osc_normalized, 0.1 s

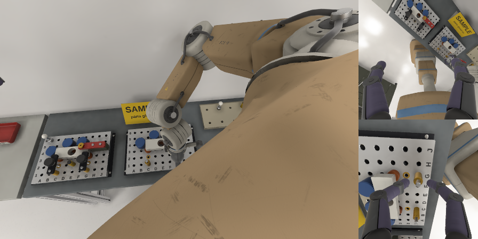R 195 -195 69, 0 0 -100, -73 68 0, 33, tips 0 -25 146, 0 25 147. L 402 77 527, 0 0 -100, 0 -100 0, 126, tips 0 75 146, 0 -74 147. Base. Head -49 60. Camera 59 -52 723, 33 -37 -87, -75 -66 0

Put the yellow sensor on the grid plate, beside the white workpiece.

[-0.013, -0.077, 0.059, 0.004, 0.000, -0.070, 0.47, 0.000, 0.000, 0.000, 0.000, 0.000, 0.000, 0.002, 0.004, -0.001, 0.000, 0.000, 0.000, -1.00, 0.000, 0.000, 0.000, 0.000, 0.000, 0.000, 0.000, 0.000, 0.000, 0.000, 0.000]
